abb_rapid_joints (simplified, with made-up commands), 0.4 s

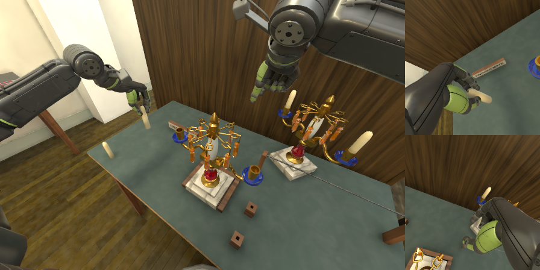R joints 115 24 -84 96 75 -98 104, 518 -52 370, 13 22 -97, 87 -50 0, 19, tips 15 23 124, 15 71 126, 6 43 74, -10 40 66, -22 39 59. L joints 91 67 -72 98 84 -72 17, 529 332 259, 0 -3 -100, -97 25 -1, 10, tips 16 -34 124, 24 -58 126, 5 -60 126, -10 -43 56, -22 -41 51. Torso joints 346. Base. Head 12 42. Camera 104 19 571, 73 15 -67, 21 -98 0
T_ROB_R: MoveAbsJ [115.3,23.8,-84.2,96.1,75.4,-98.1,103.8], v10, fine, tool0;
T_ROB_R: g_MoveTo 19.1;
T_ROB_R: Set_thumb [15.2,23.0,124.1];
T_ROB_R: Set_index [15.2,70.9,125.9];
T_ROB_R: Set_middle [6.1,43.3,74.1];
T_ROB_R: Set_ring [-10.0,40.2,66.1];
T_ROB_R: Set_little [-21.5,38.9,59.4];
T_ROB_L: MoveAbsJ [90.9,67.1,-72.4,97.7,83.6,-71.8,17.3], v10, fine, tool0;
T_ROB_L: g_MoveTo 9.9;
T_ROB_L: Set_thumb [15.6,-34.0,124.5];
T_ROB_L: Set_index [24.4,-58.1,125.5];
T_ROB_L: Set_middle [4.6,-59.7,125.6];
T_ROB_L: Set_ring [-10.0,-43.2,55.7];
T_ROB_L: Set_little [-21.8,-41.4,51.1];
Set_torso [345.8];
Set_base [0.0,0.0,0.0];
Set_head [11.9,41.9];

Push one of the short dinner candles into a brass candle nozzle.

T_ROB_R: MoveAbsJ [115.6,23.7,-84.0,95.7,75.7,-98.3,103.5], v10, fine, tool0;
T_ROB_R: g_MoveTo 18.8;
T_ROB_R: Set_thumb [15.3,23.1,124.1];
T_ROB_R: Set_index [15.2,70.5,125.9];
T_ROB_R: Set_middle [6.0,43.8,73.8];
T_ROB_R: Set_ring [-10.1,40.2,65.2];
T_ROB_R: Set_little [-21.6,39.1,58.9];
T_ROB_L: MoveAbsJ [99.6,59.1,-72.1,103.0,86.7,-79.3,26.6], v300, fine, tool0;
T_ROB_L: g_MoveTo 0.4;
T_ROB_L: Set_thumb [18.1,-59.6,113.9];
T_ROB_L: Set_index [21.3,-45.5,120.7];
T_ROB_L: Set_middle [5.0,-45.9,119.0];
T_ROB_L: Set_ring [-10.2,-43.5,55.5];
T_ROB_L: Set_little [-21.1,-40.6,51.8];
Set_torso [342.6];
Set_base [-0.1,-0.1,0.0];
